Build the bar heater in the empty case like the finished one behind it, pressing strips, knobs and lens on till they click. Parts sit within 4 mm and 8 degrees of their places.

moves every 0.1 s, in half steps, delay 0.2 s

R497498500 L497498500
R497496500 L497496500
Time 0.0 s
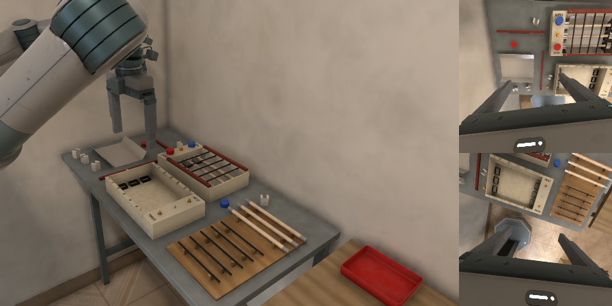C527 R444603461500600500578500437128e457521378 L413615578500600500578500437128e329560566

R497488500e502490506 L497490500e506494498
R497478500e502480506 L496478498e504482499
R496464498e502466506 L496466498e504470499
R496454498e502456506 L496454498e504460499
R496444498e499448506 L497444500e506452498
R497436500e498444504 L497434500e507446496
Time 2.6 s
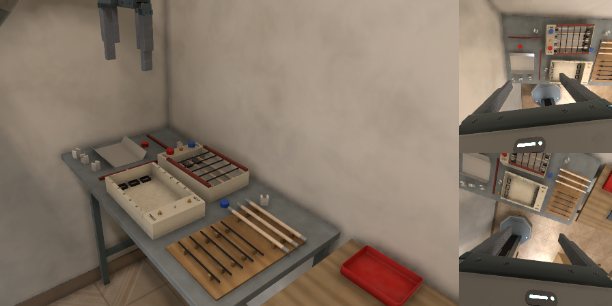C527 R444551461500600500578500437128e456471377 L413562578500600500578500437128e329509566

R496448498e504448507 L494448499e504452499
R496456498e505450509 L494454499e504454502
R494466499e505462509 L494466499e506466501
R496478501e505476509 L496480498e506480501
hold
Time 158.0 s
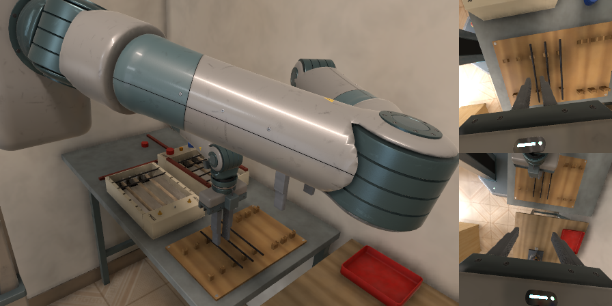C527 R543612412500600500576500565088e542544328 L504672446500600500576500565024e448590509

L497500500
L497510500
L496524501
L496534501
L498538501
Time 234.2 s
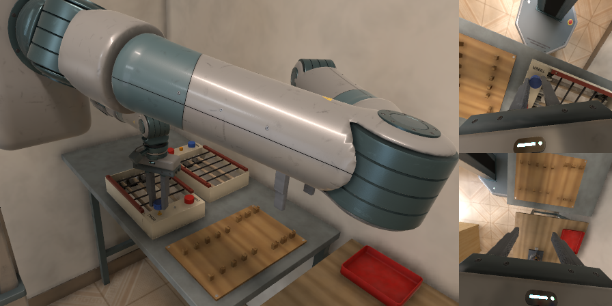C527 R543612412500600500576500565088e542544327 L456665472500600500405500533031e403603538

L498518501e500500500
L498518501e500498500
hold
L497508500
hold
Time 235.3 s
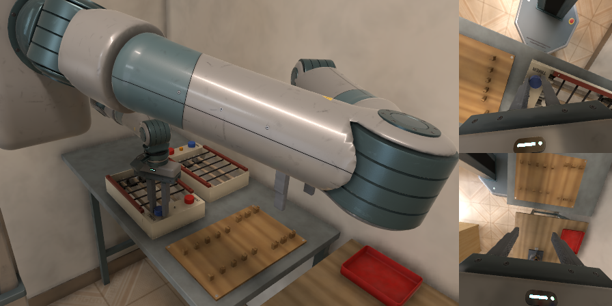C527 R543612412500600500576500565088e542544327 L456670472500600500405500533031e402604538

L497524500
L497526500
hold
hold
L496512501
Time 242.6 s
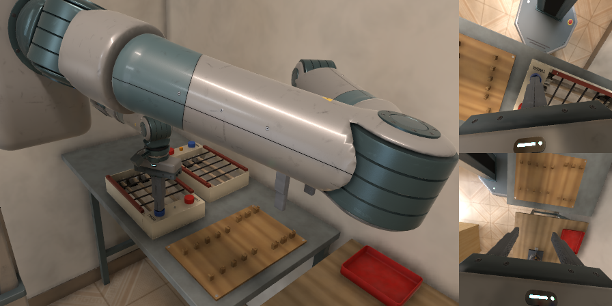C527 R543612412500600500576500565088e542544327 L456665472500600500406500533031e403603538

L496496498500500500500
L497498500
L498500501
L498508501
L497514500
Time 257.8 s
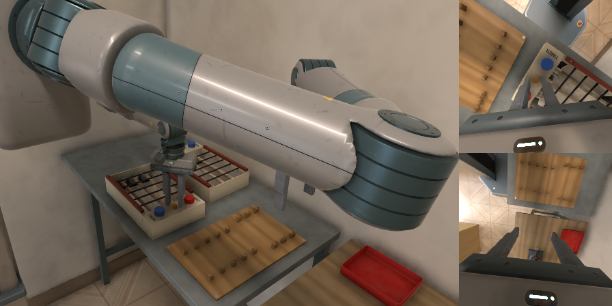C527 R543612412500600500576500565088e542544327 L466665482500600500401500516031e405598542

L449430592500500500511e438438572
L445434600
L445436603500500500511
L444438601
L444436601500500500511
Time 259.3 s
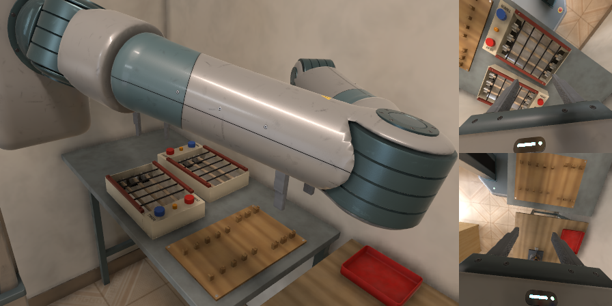C527 R543612412500600500576500565088e542544327 L441632530501600500401501516090e365566569

hold
hold
hold
hold
hold
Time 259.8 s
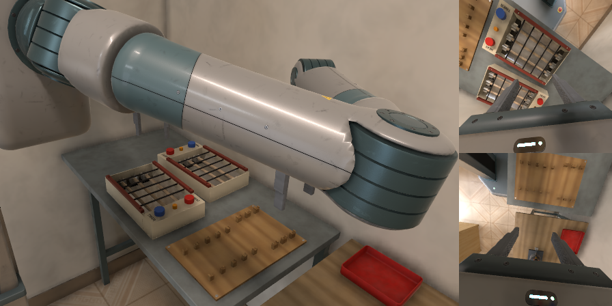C527 R543612412500600500576500565088e542544327 L441632530500600500401500516090e365566569

L499498498
hold
hold
hold
hold
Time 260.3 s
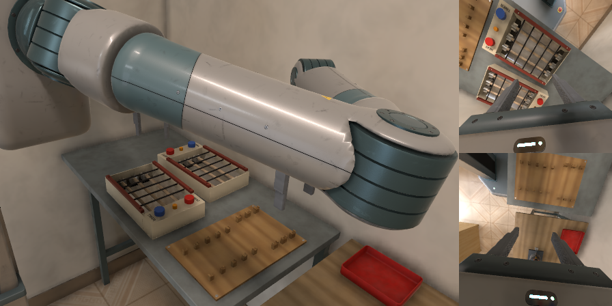C527 R543612412500600500576500565088e542544327 L441632530500600500401500516090e365566569

done
